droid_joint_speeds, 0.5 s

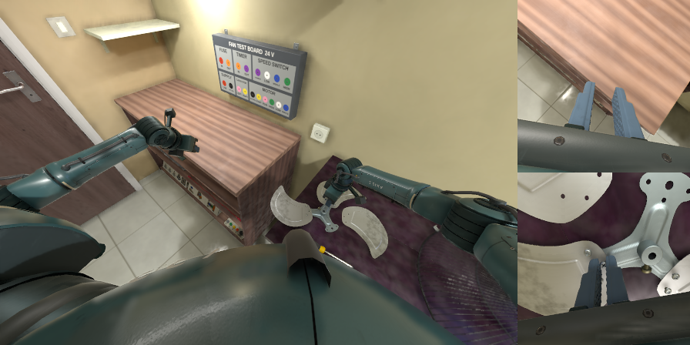R joints 62 24 -91 55 -105 65 160, 541 -195 772, 0 0 -100, -82 57 0, 8. L joints 35 61 -42 102 47 -60 -145, 552 362 958, 61 0 -80, 0 -100 1, 23. Torso joints 471. Base. Head 11 49. Camera 106 15 1397, 65 13 -75, 20 -98 0

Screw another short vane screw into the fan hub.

[0.00, 0.00, 0.00, 0.00, 0.00, 0.00, 0.00, 0.95, 0.00, 0.00, 0.00, 0.00, 0.00, 0.00, 0.00, 0.79, 0.000, 0.000, 0.000, 0.000, 0.00, 0.00]
